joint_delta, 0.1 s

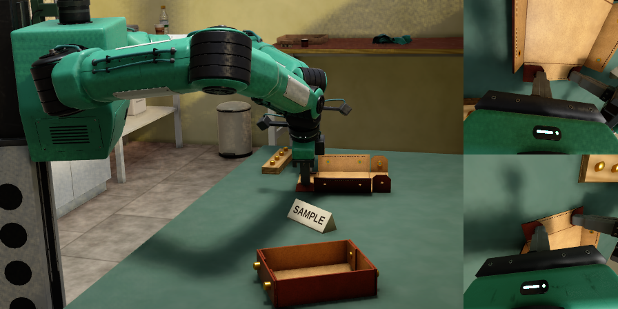R joints 103 38 -117 106 -78 50 70, 571 -106 22, 5 34 -94, 15 93 35, 0. L joints 86 23 -95 92 -83 67 57, 587 -15 23, -5 -33 -94, -16 -93 34, 0. Torso joints 570. Base. Camera 419 -1655 503, -1 97 -26, 100 0 -4

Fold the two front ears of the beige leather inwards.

R513503499504504519501500 L509504500502504513500500 B500500500
